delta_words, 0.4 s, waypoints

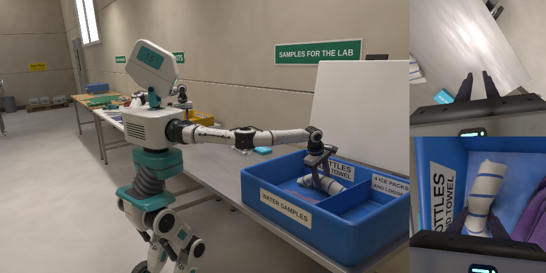R 507 621 1259, 27 95 17, -80 32 -50, 58. L -177 505 2053, 0 100 0, -100 0 -3, 30. Base. Camera 687, -2 28 96, 100 7 0

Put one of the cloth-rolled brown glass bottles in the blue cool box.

R right 10 down 4 away 7 tipaway 0 close 10 L right 0 B500500500
